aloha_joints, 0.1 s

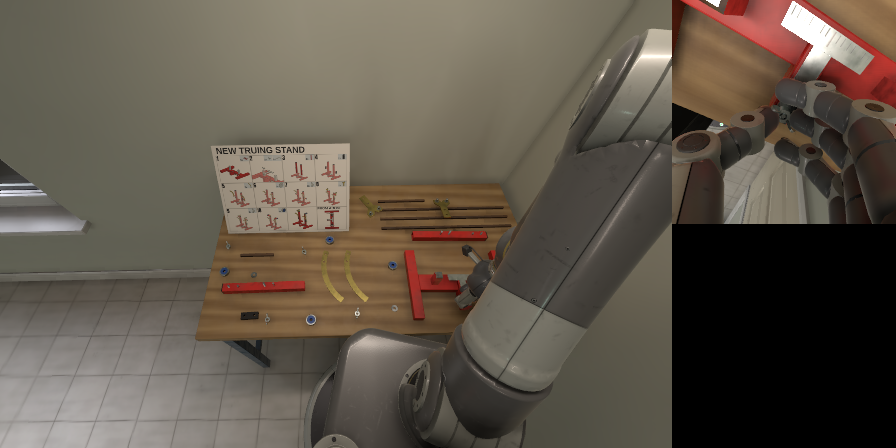R joints 8 27 -18 141 27 18 -8, 357 -141 68, -1 0 -100, 63 -78 -1, 9, tips 0 -17 176, 30 1 172, 0 15 179, -30 2 172. Torso joints 853. Base. Camera 8 172 860, 54 12 -83, 22 -98 0
[0.140, 0.478, -0.313, 2.461, 0.469, 0.312, -0.138, 0.06, 0.000, -0.017, 0.176, 0.030, 0.001, 0.172, 0.000, 0.015, 0.179, -0.030, 0.002, 0.172, 0.853, 0.000, 0.000, 0.000]

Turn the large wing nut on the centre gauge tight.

[0.133, 0.482, -0.318, 2.460, 0.475, 0.305, -0.124, 0.03, 0.000, -0.013, 0.174, 0.030, 0.002, 0.172, 0.000, 0.015, 0.179, -0.030, 0.002, 0.172, 0.853, 0.000, 0.000, 0.000]
